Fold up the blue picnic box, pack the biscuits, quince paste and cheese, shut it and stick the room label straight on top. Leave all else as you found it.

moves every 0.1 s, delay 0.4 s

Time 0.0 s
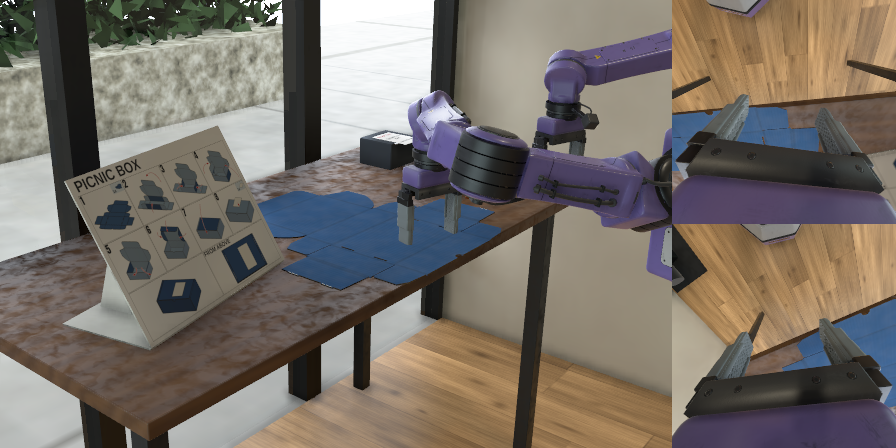C520 R613630669500600500417500445094e696562673 L542639606500600500417500445094e551580523

hold
B504500504
B513500513
B527501526
L498502501 B541501539
R496502502 B552502549
L497502501 B560503557
B565504563
B566504564
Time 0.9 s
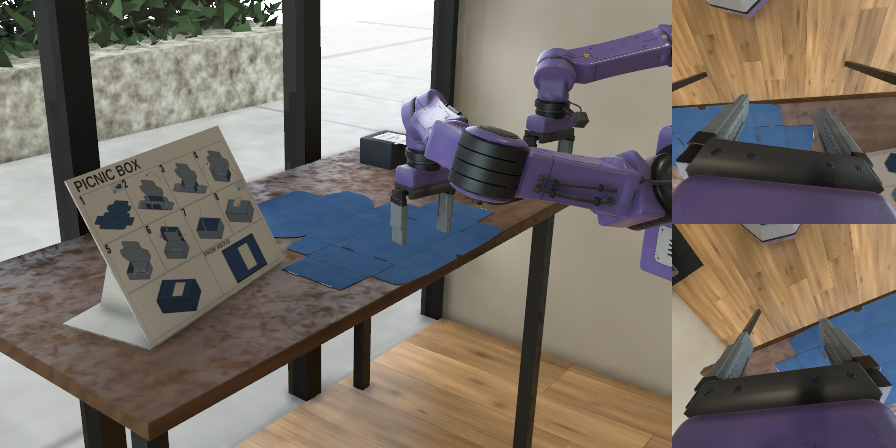C520 R605630671499600500419500441094e690562678 L537638605500600500420500441094e550580523

R499500499 B564504561
L500500499 B560503556
B552502548
B541502538
B527501527
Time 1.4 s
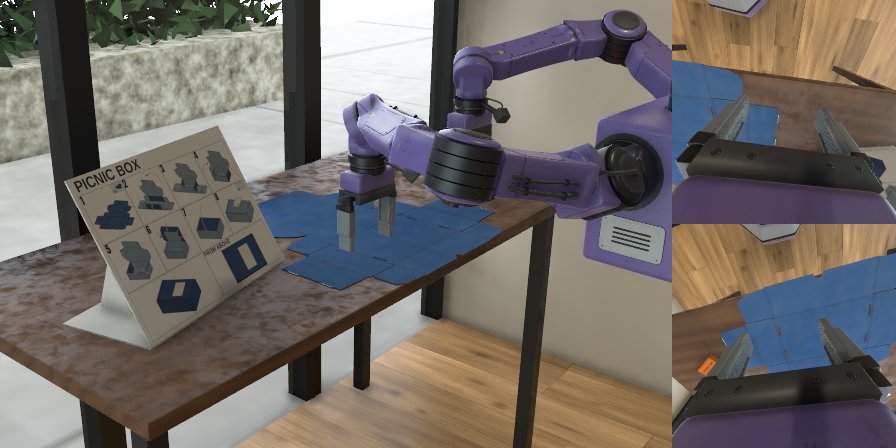C520 R559631678500600500435500424094e638562704 L508639598500600500435500424094e541580520

R504498499 L503498499 B514501513
R504498500 L503498501
hold
hold
hold
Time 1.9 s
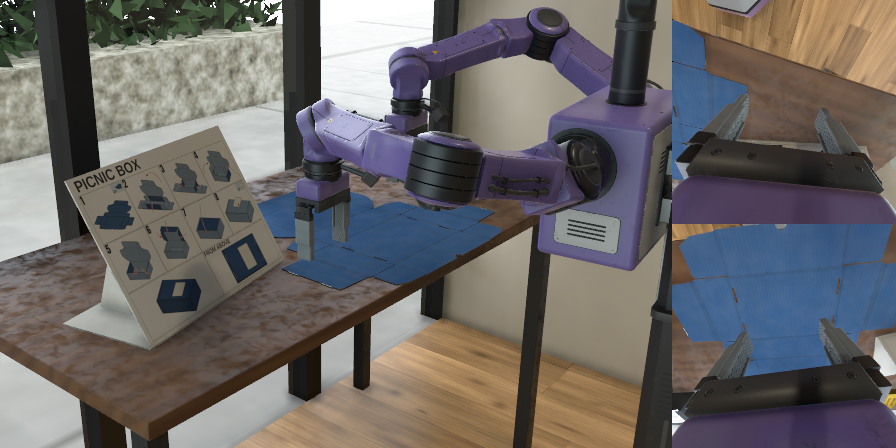C520 R535631677500600500445500417094e612562713 L494639591501600500445500417094e536580518

hold
hold
hold
hold
hold
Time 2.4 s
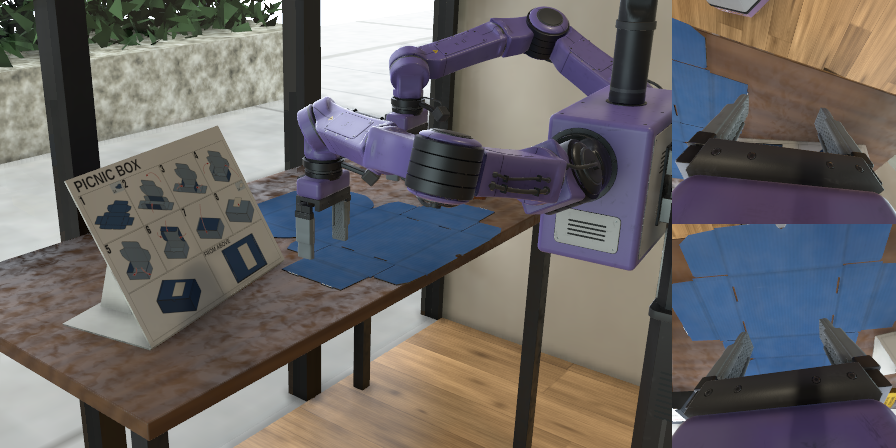C520 R536630678500600500445500417094e611562713 L494639592500600500445500417094e536580519

B500500500
R499500501
R496500503501501503500
R489501506501503506500
R482502510502506510500
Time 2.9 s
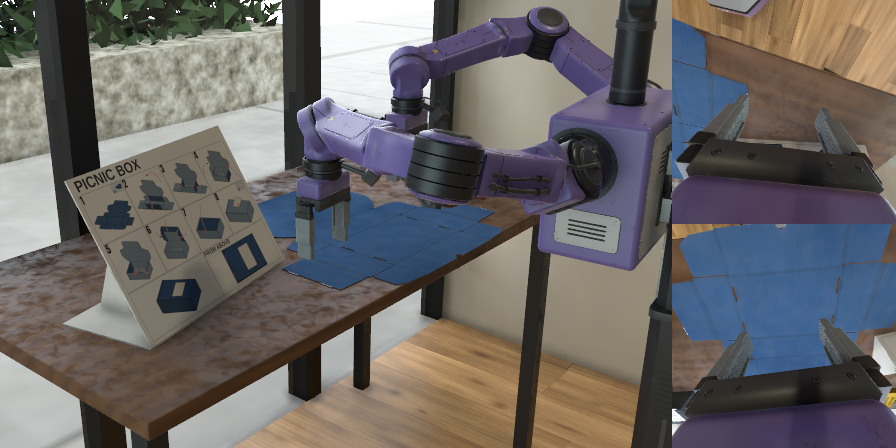C520 R536630677500600500445500417094e611562713 L494639592500600500445500417094e536580519

R474502514502508513500
R467500518503510518500
R460498521502512522500
R454495523501513526500
R450491525499514529500
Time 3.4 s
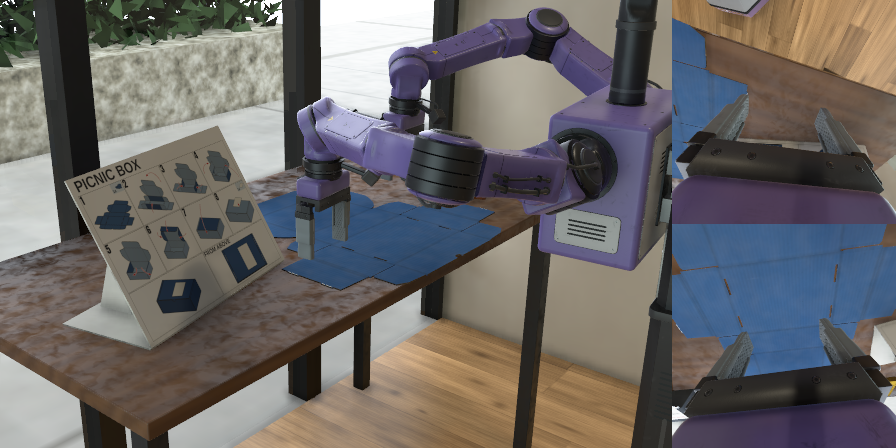C520 R532631680492600502441497419094e611562714 L494639592500600500445500417094e536580519

R447485525497513533500
R446479523494512535500
R447474520491510537500e507512513
R450469515487507538500e507513513
R456465509483503538500e508513513
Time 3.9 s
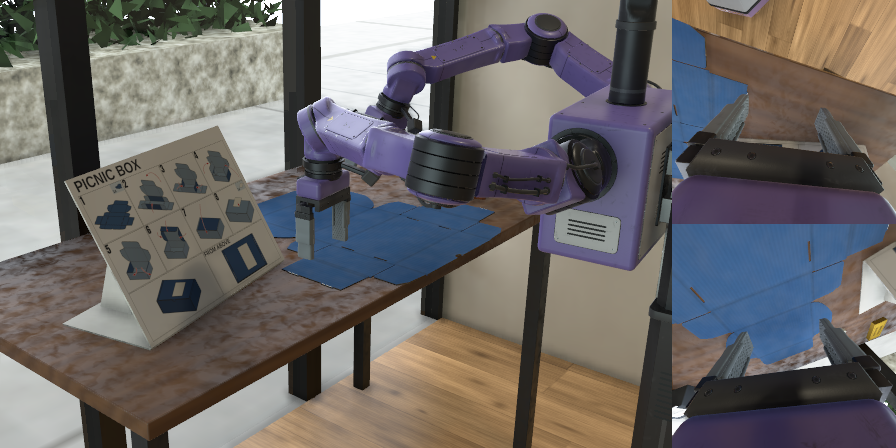C520 R513629689460591508432475431094e612566717 L494639592500600500445500417094e536580519

R464463502480498536500e509516514
R474464495478493533500e510517514
R485467488477487529500e509518514
R497473481476481524500e510518514
R509480475477476518500e511519514
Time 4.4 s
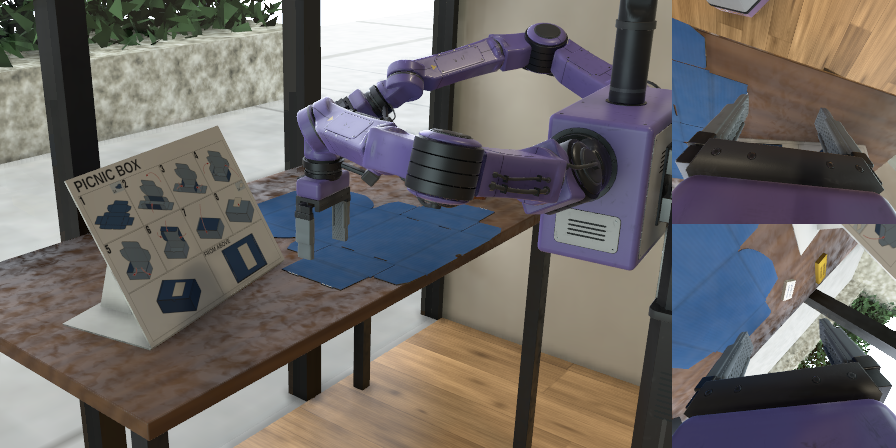C520 R491617696419559502449431448094e614571722 L494639592500600500445500417094e536580519

R521490472480471511500e512518513
R532500470485468503500e512517512
R542512471491466495500e511513510
R549524477499466488500e510509508
R554537487507468482500e509505506
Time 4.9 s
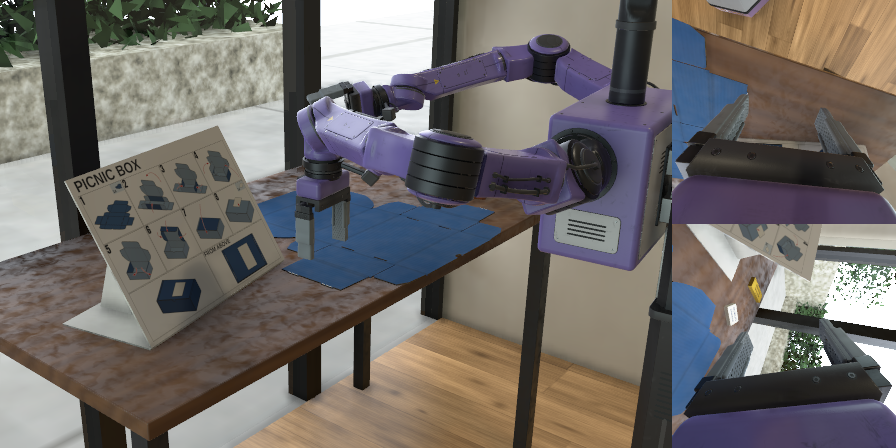C520 R488605689408521467489405470094e618578728 L494639592500600500445500417094e536580519

R556547500515471477500e508503505
R556554516522477473500e507501504
R554557533527483470500e506499503
R551556549532490469500e506496502
R546551562535496470500e504495501
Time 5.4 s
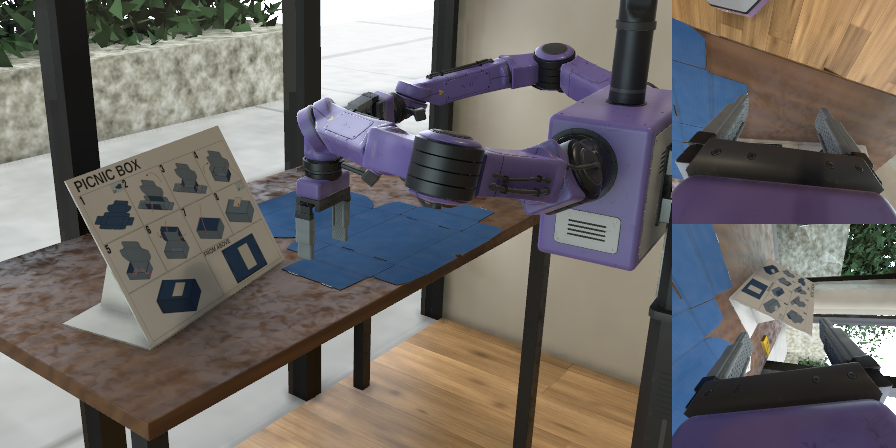C520 R509615680440531426489406469094e624583733 L494639592500600500445500417094e536580519

R542543571536501472500e503496501
R538533575536505474500e503498501
R534523575534508477500e503499501
R530514570531509481500e502497500
R525507562528509485500e502497500
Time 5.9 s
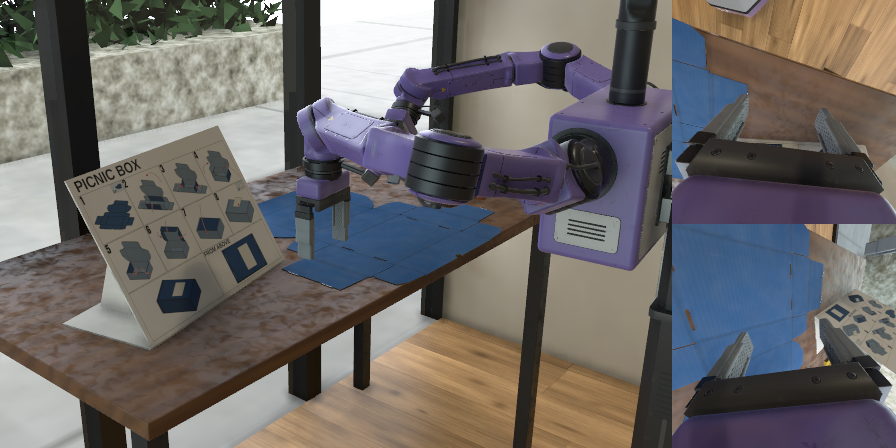C520 R528636697472576441463435433094e627583734 L494638592500600500445500417094e536580519

R520502552524509489500e502497500
R515499541519507492500e501498500
R511498529513505495500e501498500
R506498517507503497500e500499500
hold
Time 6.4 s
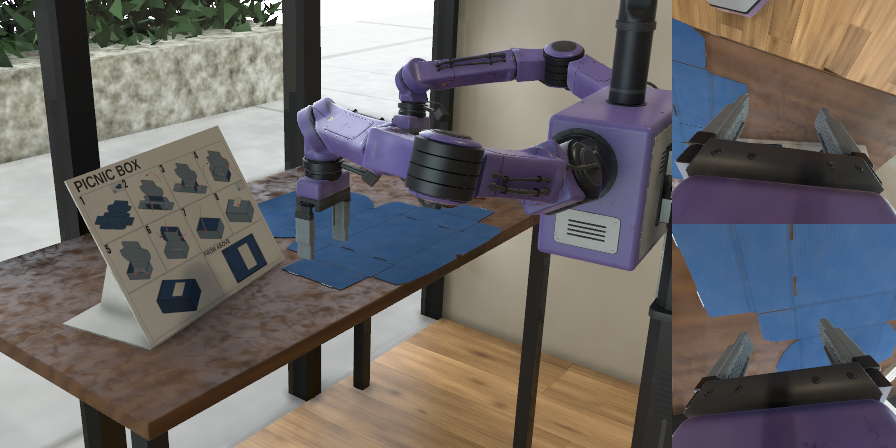C520 R542645727494599484442484420094e628582734 L494639592500600500445500417094e536580519

hold
hold
R501509500501500500487 L496503514
R501519500501500500460 L492507529500500500495
R501530500501500499460 L488511546
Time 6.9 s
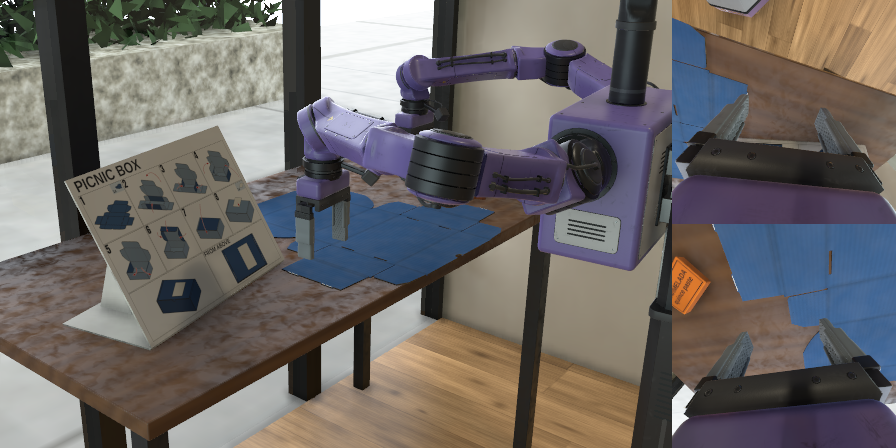C520 R545644737500600499436499423094e629581735 L494638592500600500445500417094e536580519

R500535501500500499460 L485513556500501500470
R500532501500500500460e497515502 L484513561500502500500e476483561
R500524500500500500485 L483513562501504501468
R500514500 L484513562501505501500
L484514562502505501470
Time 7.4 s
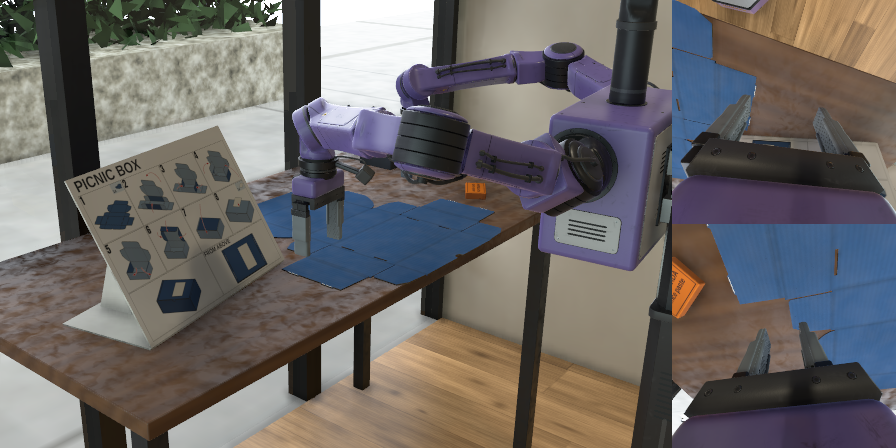C520 R545652737501600501436501423015e628584735 L491642604501600499445500417060e530571532

L484515562501504500500
L484516562501504500500e491516561
L484517561501504501500e494521563
L485519558501504501500e498526559
L489523542
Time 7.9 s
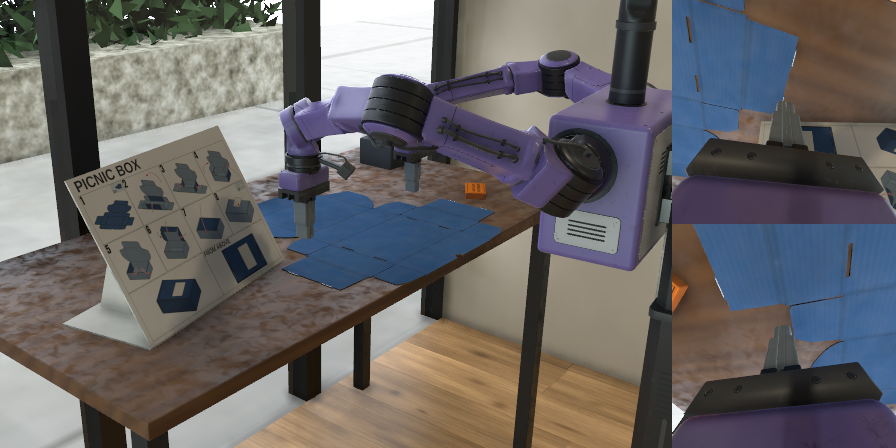C520 R545659737501600501436501423000e627587735 L484648631501600499440500420000e521569560

L494525523
L498519507
hold
L500502500
hold
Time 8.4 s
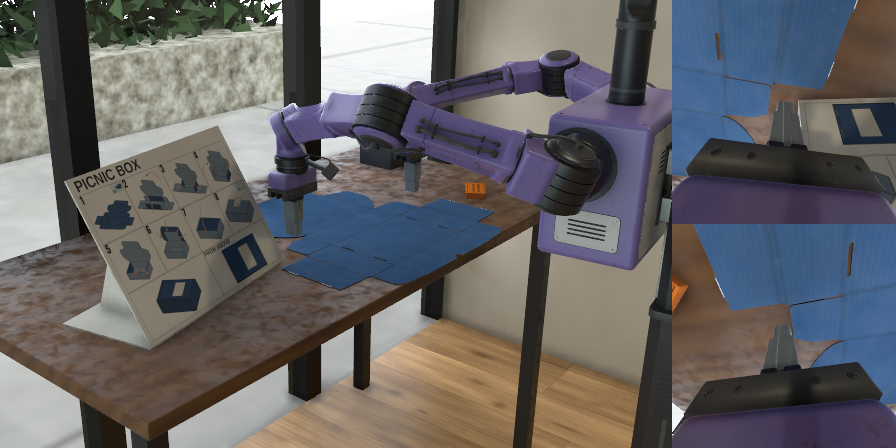C520 R545659737501600501436501423000e627587735 L478657652501600499436500423000e520579583

hold
R501512501 L499512500
R501522501 L499522500
R501525501 L499526500
R500519501 L499518501
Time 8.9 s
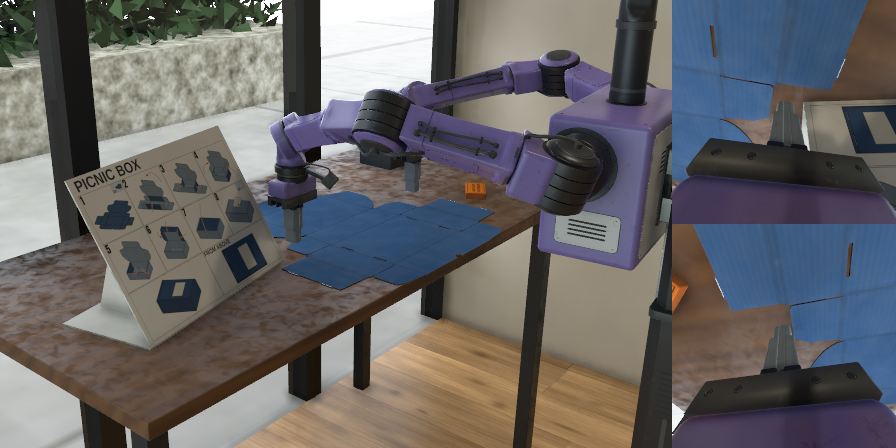C520 R545659737501600501436501423000e627587735 L478659652500600500436500423000e520580584

R500512501 L500511500
R501507500e501507501 L500506500
R500505499 L501506499
R500506499 L500506500
hold
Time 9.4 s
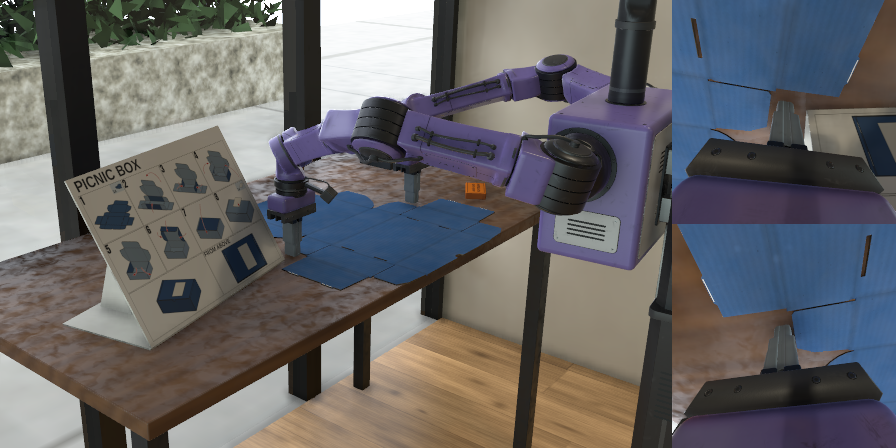C520 R545667738501600500436501423000e626590735 L477667653500600499436500423000e519584585

hold
R500504499 L501504500
R499502498 L502502501
R496502494 L505501505
R493501490 L508501509
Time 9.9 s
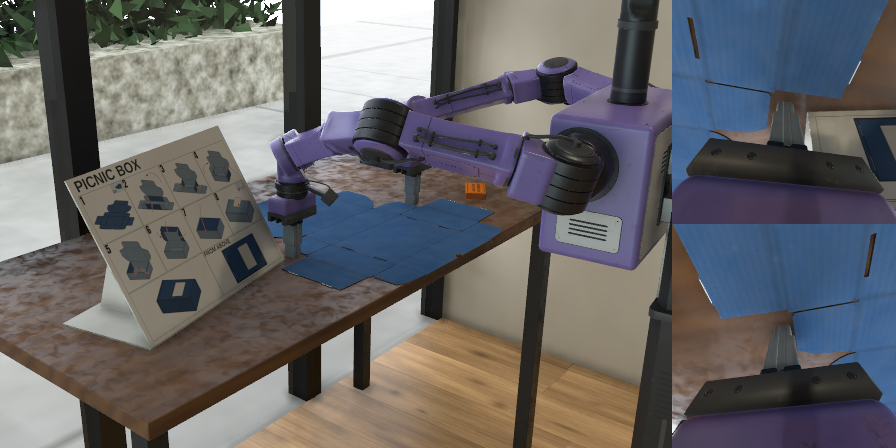C520 R546667738500600501436501423000e626592735 L478668653500600500436500423000e519584586

R492499489 L508499509
R495496493 L504496505
R496492495 L503491504e500498497
R496486494 L504486505
R495479492 L507479507
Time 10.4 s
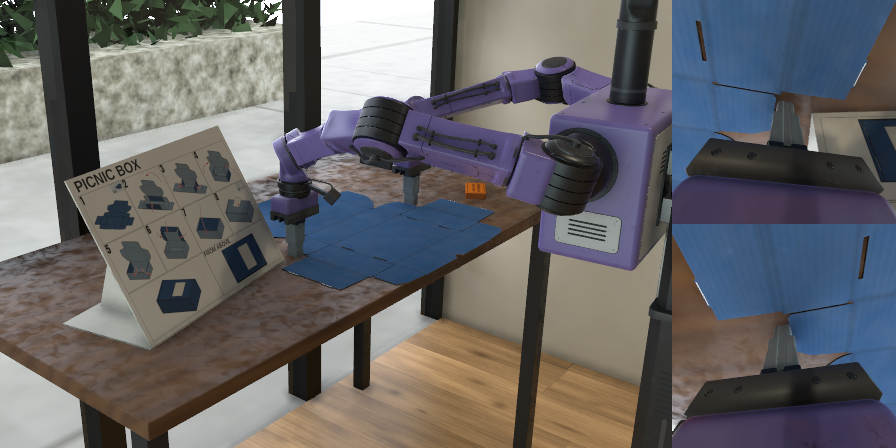C520 R544667736501600501436501423000e625591735 L479668654500600499436499423000e520584587

R492474489 L509474510
R488471485 L513471515
R485472482e492491494 L515473518
R492479489e498495498 L509480511
R501490501e507499503 L499491499
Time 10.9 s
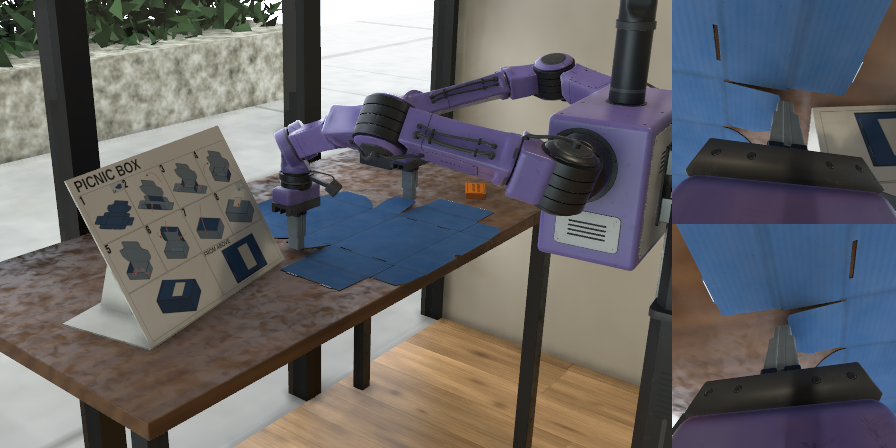C520 R544662735501600502436502423000e625589734 L480662655499600499436498423000e520582586

R511508514 L488508487
R515520520 L484520481
R513530515 L488530485
R506530507 L494530493e496516497
R498520497 L502520503
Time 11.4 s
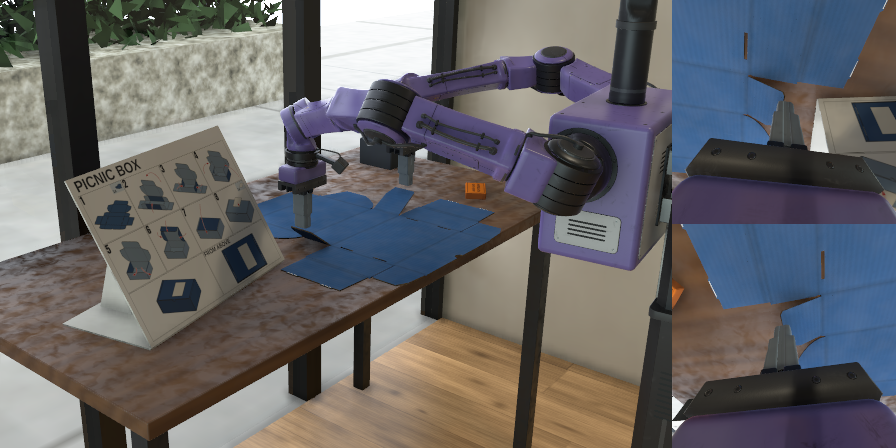C520 R541653732501600501436501423000e623585733 L482653658500600499436499423000e522577588

R492506491 L507506509
R490489487 L511489512
R488477485 L514477514
R483471478e488490492 L519471521
R477473471 L524473528
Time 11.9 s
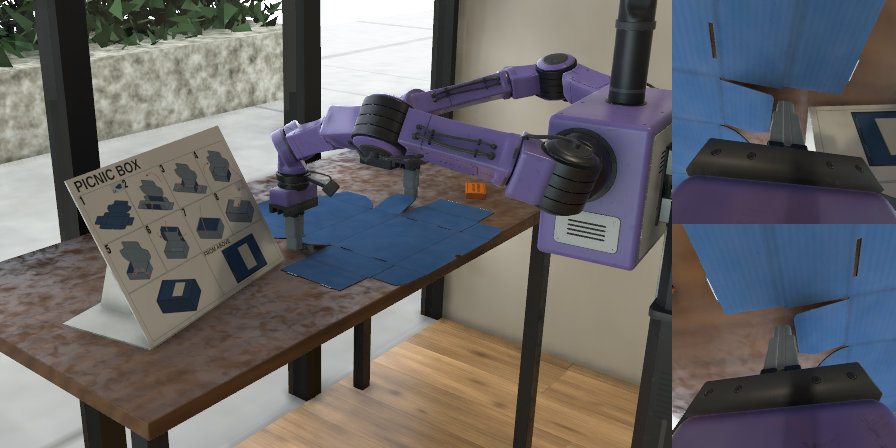C520 R544664736501600500436501423000e626589735 L479664654500600499436500423000e520582585

R471483465 L529483535
R468496462 L532496538e511499524
R469510465 L529510536e509508525
R473522468500500501500 L527522532
R480530475 L521530524
